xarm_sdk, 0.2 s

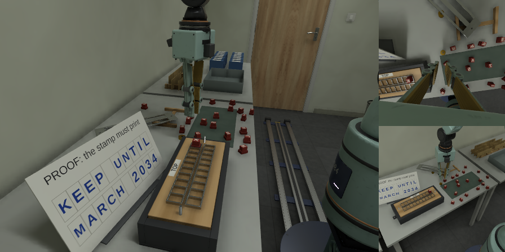R 652 53 126, -1 1 -100, -31 -95 -1, 24. Base. Camera 511 770 413, 18 -88 -43, -98 -22 3
arm.set_servo_cartesian([652.3, 52.6, 126.2, -179.4, 0.6, -18.1])
arm.set_gripper_position(118)
base.move(0.0, 0.0, 0.0)

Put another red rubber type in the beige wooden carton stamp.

arm.set_servo_cartesian([662.3, 17.2, 121.1, -179.7, 0.2, -1.6])
